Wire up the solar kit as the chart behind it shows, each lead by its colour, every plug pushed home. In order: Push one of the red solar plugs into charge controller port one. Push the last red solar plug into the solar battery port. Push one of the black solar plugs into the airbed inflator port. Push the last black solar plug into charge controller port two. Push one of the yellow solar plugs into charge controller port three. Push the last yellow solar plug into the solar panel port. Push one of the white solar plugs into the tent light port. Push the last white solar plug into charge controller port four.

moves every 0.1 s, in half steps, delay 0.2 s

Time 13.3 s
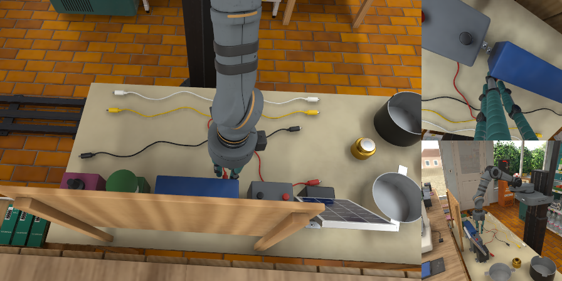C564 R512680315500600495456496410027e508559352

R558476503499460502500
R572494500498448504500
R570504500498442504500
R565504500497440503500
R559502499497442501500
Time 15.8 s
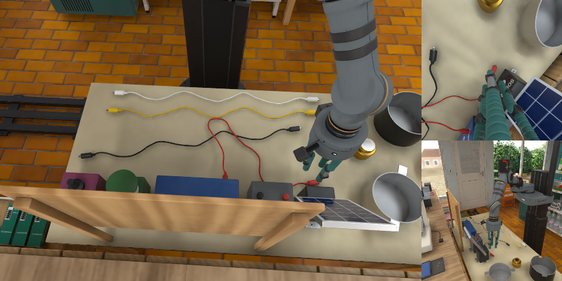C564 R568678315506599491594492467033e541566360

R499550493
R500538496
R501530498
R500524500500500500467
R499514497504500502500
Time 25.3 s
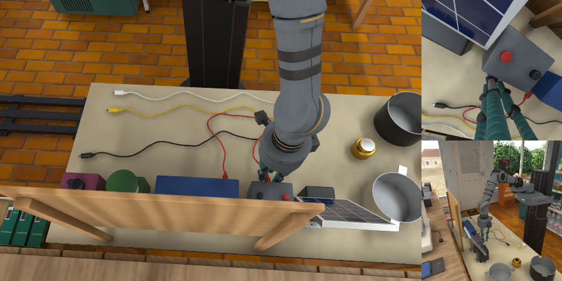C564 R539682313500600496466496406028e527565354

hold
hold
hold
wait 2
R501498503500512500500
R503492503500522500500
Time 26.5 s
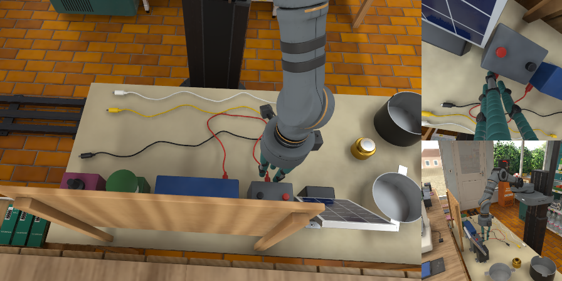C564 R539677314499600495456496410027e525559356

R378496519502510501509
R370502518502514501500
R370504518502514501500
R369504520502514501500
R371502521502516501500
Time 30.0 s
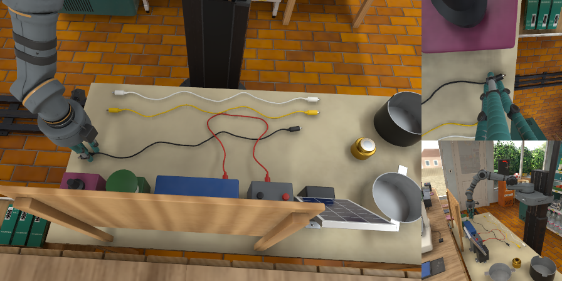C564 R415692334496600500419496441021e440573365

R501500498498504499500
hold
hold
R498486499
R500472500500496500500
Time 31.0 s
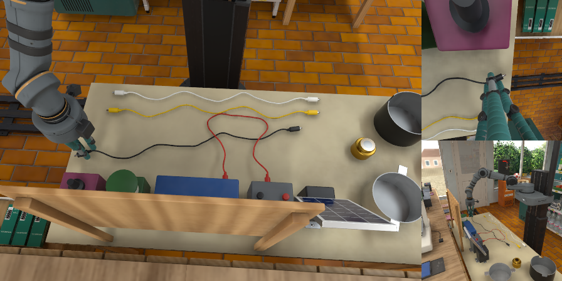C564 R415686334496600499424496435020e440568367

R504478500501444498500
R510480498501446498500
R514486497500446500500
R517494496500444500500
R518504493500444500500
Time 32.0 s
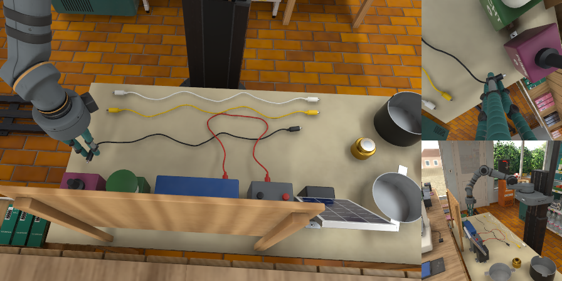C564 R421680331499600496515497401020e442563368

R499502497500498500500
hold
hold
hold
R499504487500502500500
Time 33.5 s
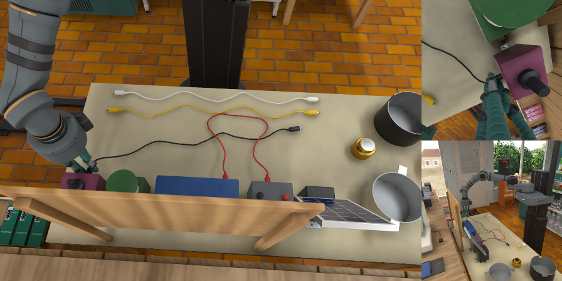C564 R420683319500600499523499403019e443575363

R500500496
R499500502
R502498505498500499500
R501498507
hold
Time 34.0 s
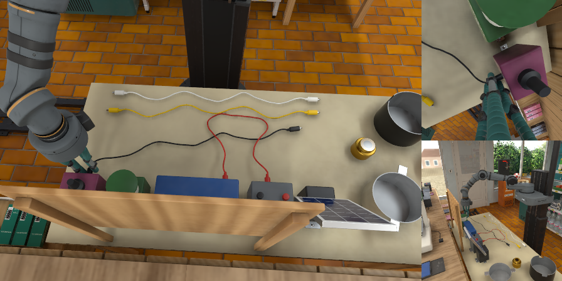C564 R420683320499600496524496403019e443573364

hold
hold
R499498502500500500500
hold
hold
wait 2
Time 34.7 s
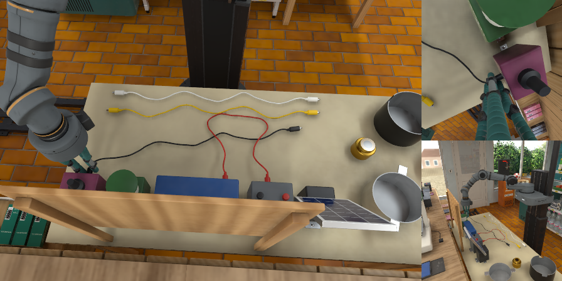C564 R420683320500600496524496403019e443573364

R500500500
hold
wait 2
R500500500500500500510
R500500500500500500508
hold
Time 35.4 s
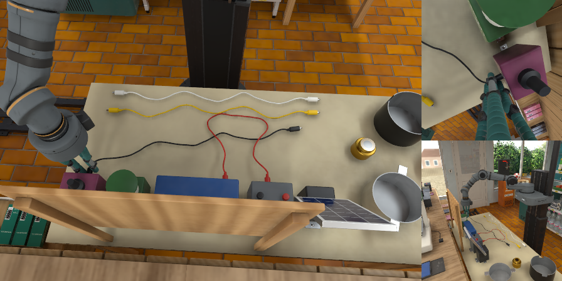C564 R420683320500600496524496403021e443573364

hold
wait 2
R499496506500490500500
R498492510500482500500
R499480508500486500500
R504468506
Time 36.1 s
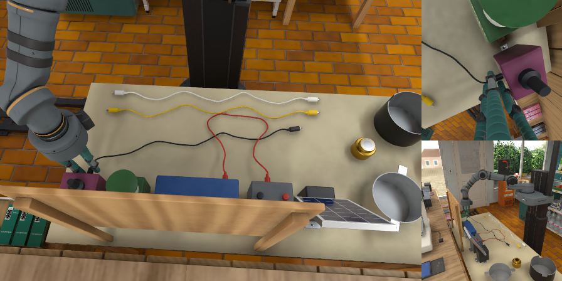C564 R420682320500600496528496404028e443571364

R528460510500496500500
R557460518503492499509
R587474525503488499500
R610494528503484499500
R623504529503482499500
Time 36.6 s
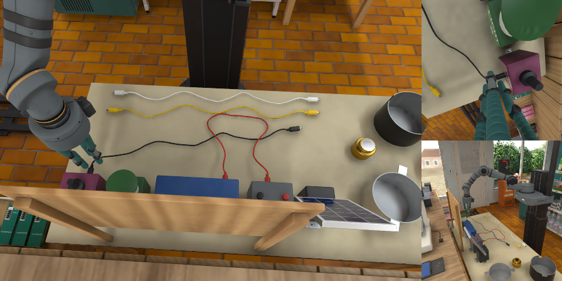C564 R426674323500600496535496406028e446562366

R623504529503480499500
R620502530501478498500
R620502530501476498500
R620502530503476499500
R623502529503476499500
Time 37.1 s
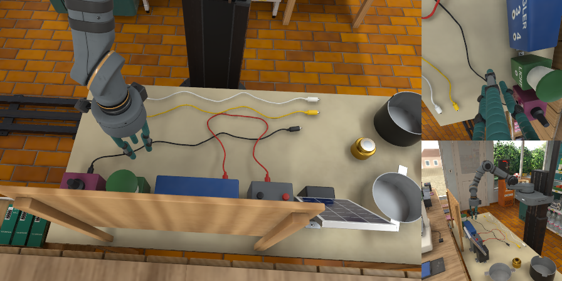C564 R457674330501600496551496414037e464551365

R621504528503474499500
R621502528501474498500
R620502530502474496500
R620502530503474497500
R621502528503476499500
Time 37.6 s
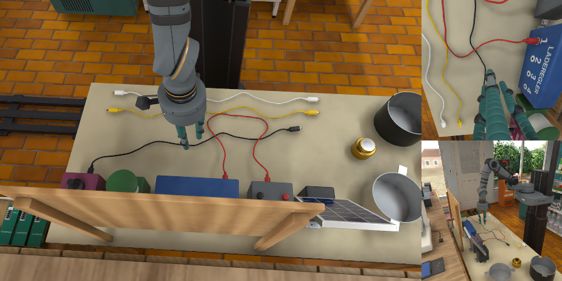C564 R490675338502600497569497428037e487547364

R621502528501476498500
R621502528501476498500
R618502529501478498500
R619502527501480498500
R621504528501480498500
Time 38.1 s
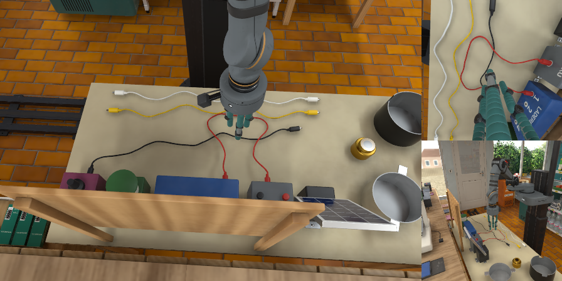C564 R526675346503600499585497448036e517547368

R614504528501482498500
R603502525501486498500
R575500517501490498500
R547500512501494498500
R522500505
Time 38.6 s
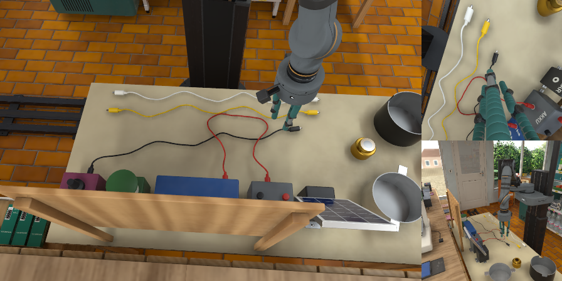C564 R554676353503600500592497461037e535549372

hold
hold
R498520499
R500542500
R500558500
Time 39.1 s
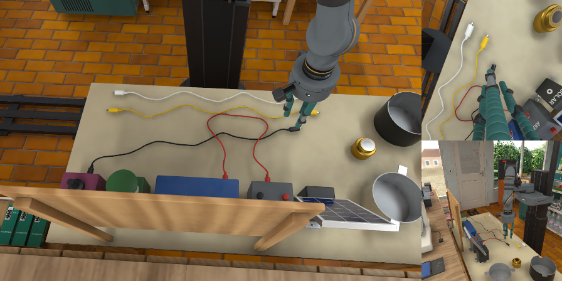C564 R561676354504600501593496463037e539550374

R501560498500498500500
R500552500
R500536500498500499464
R501518498498500499500
R501506498
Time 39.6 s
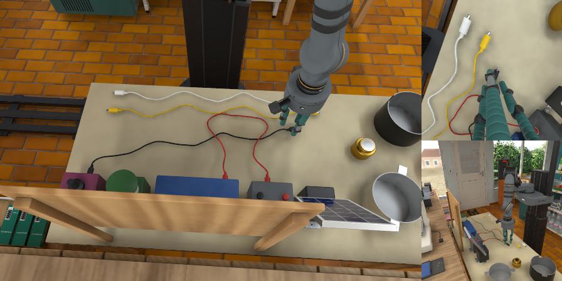C564 R561691354504600501593497464036e544562369

R501502498500498500500
R498502499500496500500
R499500497500488500500
R501500498500482500500
R501500498498486499500
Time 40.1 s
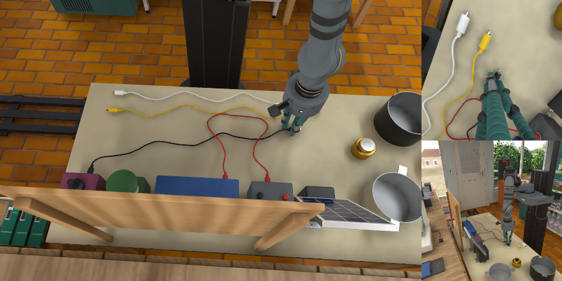C564 R561692354504600501594496466021e544563369

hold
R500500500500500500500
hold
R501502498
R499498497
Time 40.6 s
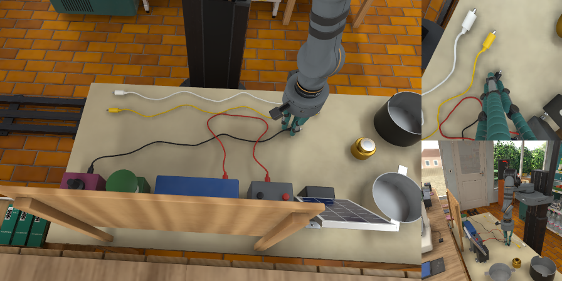C564 R561692354504600501596496474019e543563369

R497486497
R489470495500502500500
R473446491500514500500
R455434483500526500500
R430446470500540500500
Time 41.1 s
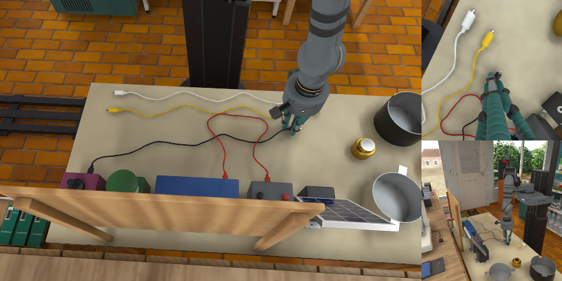C564 R559688353504600500596496472022e540557370

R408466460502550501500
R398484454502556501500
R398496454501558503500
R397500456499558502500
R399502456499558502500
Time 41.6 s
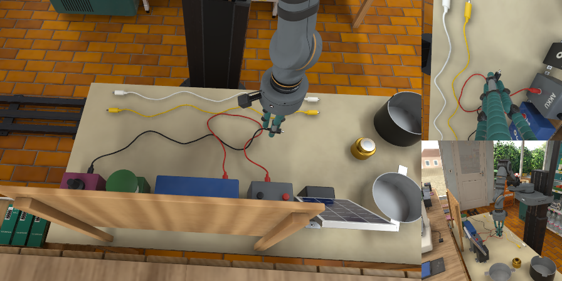C564 R540677345505600499579496439021e524550367

R395500455500556500500
R394502452499554502500
R404508450499546502500
R421514451499538502500
R452520460499522502500
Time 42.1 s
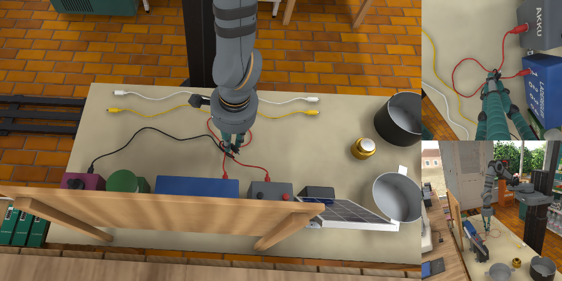C564 R512677333503600497537496407020e504551360

R480522472497510501500
R496514485
hold
hold
hold
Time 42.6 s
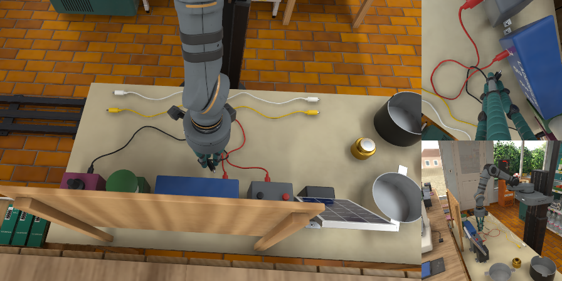C564 R500682323502600497518496402020e496557356

hold
R501502498500508500500
R501502494500518500500
R499502491500532500500
R500504489500546500500
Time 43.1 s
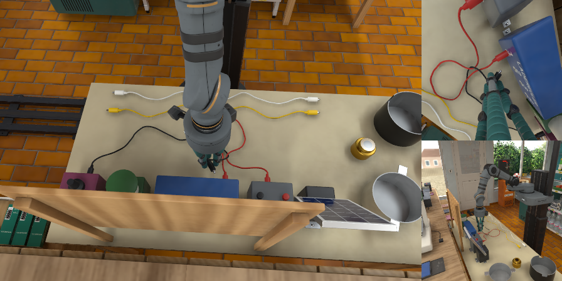C564 R500682323502600496514496401020e496557355

R500504489500552500500
R499502487500550500500
R499502487500540500500
R500502485500524500500
R498502484500512500500
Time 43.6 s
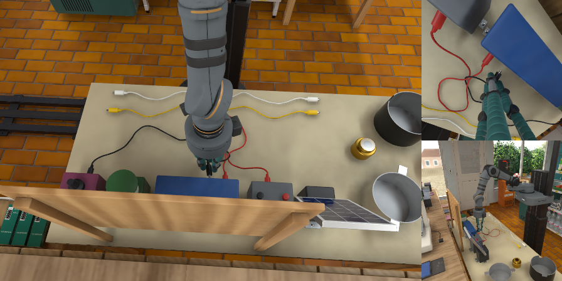C564 R500682320500600496476496403020e497558354

R499500482
R499500478
R500500474
R498500469
R498500464
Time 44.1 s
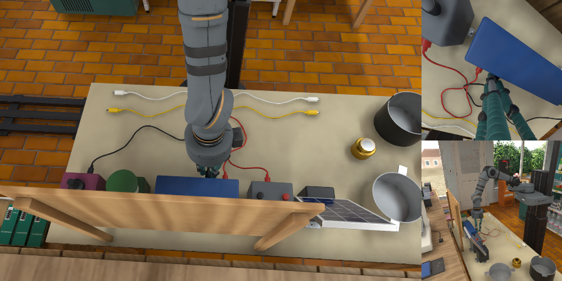C564 R500683316500600497464497407019e497561353

R497500466
hold
R498500484
R499500493
R500498500
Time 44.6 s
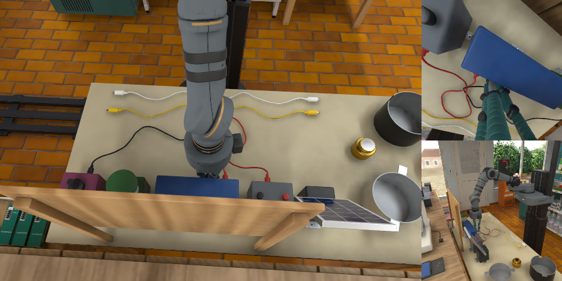C564 R500683314500600499464499407019e497563351

R501498503
R500498504
hold
hold
R500498504500500500510
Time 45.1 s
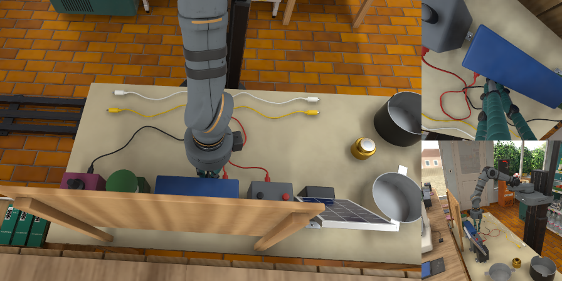C564 R500683314500600496464496407019e497561352

R500498504500500500508
hold
hold
hold
hold
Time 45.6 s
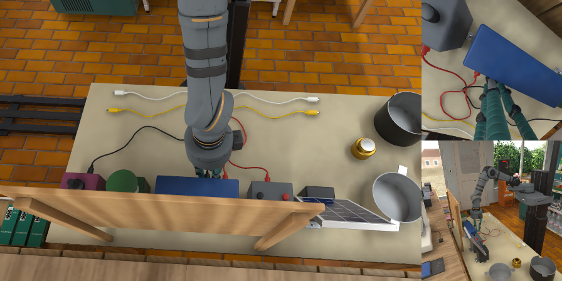C564 R500683315500600496464496407027e497561352

hold
R501498503500510500500
R502494505500518500500
R502480505500514500500
R498468506500506500509
R478460521502504501500
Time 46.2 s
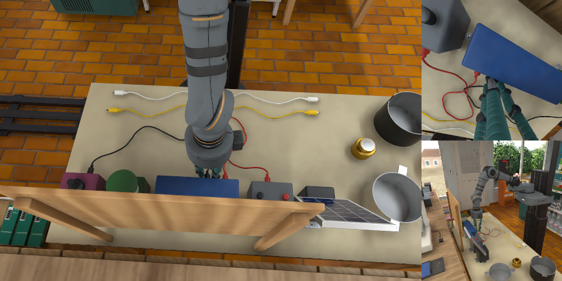C564 R500682315500600496458496409027e498560353

R455462539502508501500
R428476556500514500500
R409494570502520501500
R400504575502524501500
R402506575502526501500
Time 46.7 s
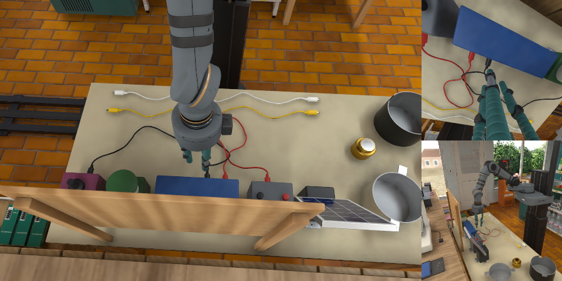C564 R491674323499600496451496413036e491550359

R402504575504528502500
R402504575504530502500
R402504575504530502500
R400504577502528501500
R400504575502528501500
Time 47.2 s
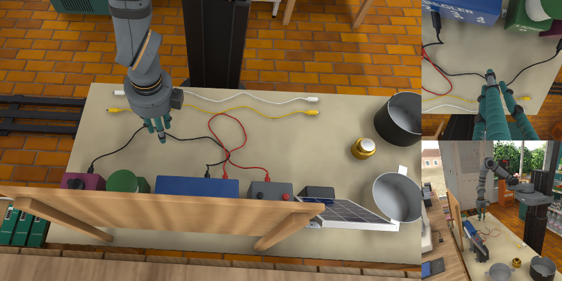C564 R465675344498600497431496428036e471545366

R402504575502526501500
R407502569503522503500
R417502562503518503500
R437500545501512503500
R460500528502508501500
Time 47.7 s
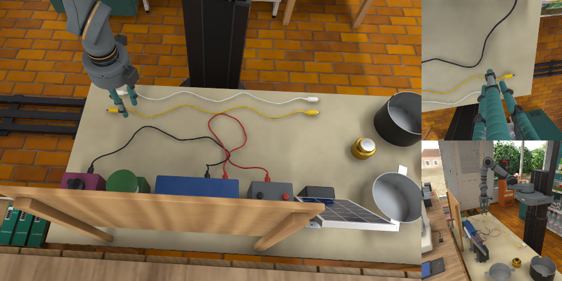C564 R439676365497600499415497447036e448545376

R480498511
hold
R499498497
hold
hold
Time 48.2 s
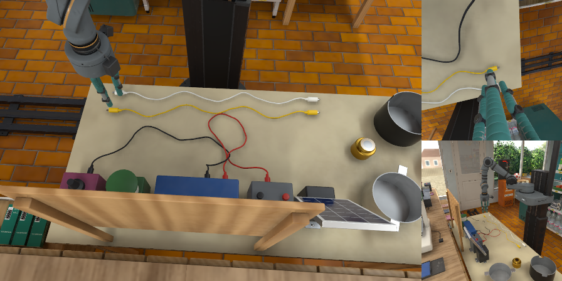C564 R429676372496600500412497453036e440545382

R499516497
R501536498e486532496
R502550501499500502500e489548506
R502560505e492560508
R504558506
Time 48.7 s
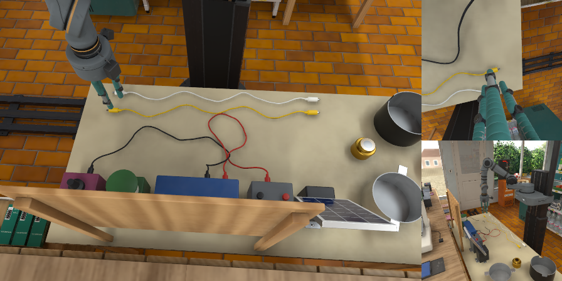C564 R429680371496600501412497453036e439548381

R504544500498500499464
R502524496
R499510497498502499500
R498502499
R499502497500504500500
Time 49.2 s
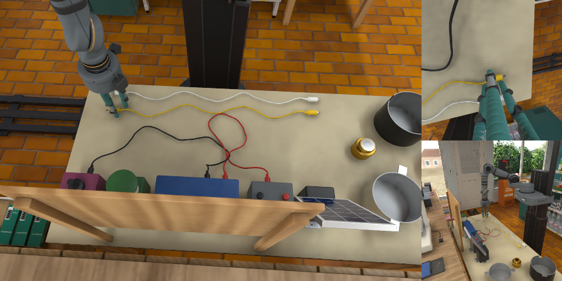C564 R430692372496600500412496453032e438560381

R502500496500508500500
R502500496498516499500
R499500497498516499500
hold
R500502500
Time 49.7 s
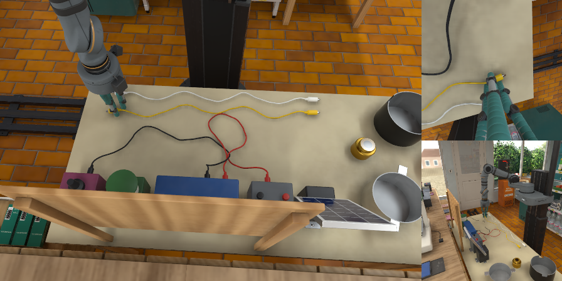C564 R430692371496600500409496459020e438560381

hold
hold
R505484498
R509468493500498500500
R520452485502486501500
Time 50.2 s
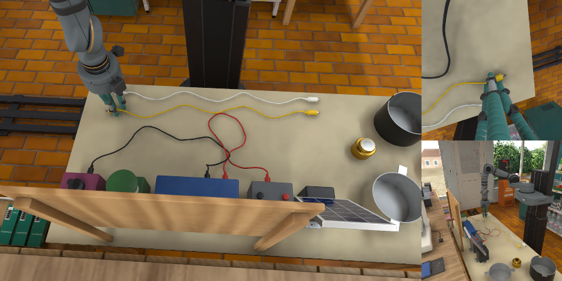C564 R429692371496600500407496462020e437561382

R531442479502476501500
R547448468502466501500
R565466454502454501500
R581480443502444501500
R584492441502440501500
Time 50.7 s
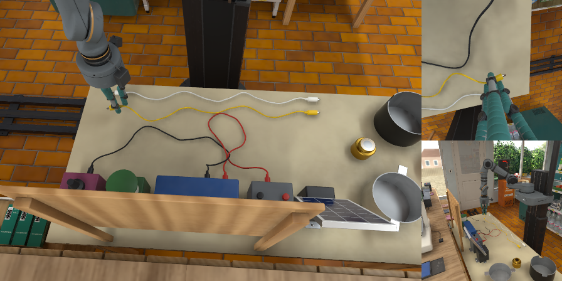C564 R436680366496600498415496448020e445548377

R580498441500440500500
R577500442501440498500e565504469
R575498441501442498500
R592494437499432497500
R610490426499424497500
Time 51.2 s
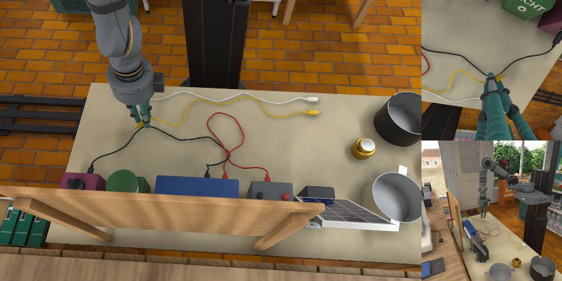C564 R456678351495600497451495413020e463547366

R604500431501432498500
R586506437501442498500
R573510436498450499500
R557516444498464499500
R533522458498480499500
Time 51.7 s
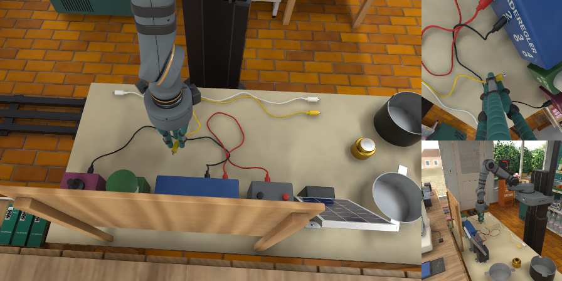C564 R482678332499600497512497401020e485551359

R508522475
R498512490
hold
R500498500
hold
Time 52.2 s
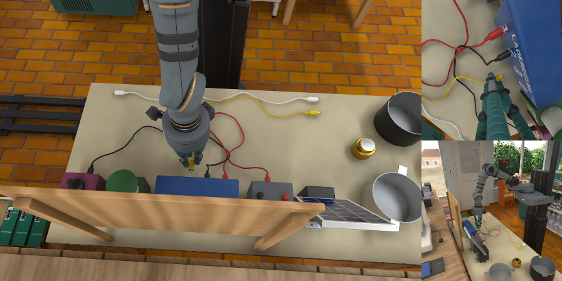C564 R488682324500600496525496403020e488556355

hold
R498502490
R498504480
R500506476
R500504476
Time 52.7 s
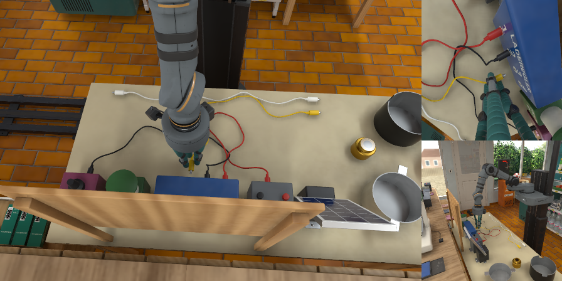C564 R488682324499600496525496403020e488557355

R499500478500502500500
R500500480
R499502478
R500500474
R500500470
